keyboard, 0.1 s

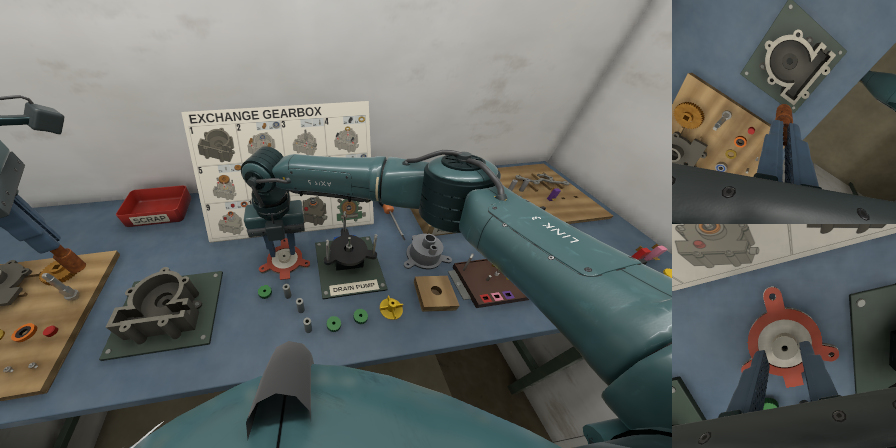R -121 456 379, 0 100 -1, 99 0 15, 33. L -378 253 228, 0 100 1, 55 1 -84, 5. Base. Head -9 45. Camera 1354, 0 70 71, 100 0 0

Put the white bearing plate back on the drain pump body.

R> f5 L> x5
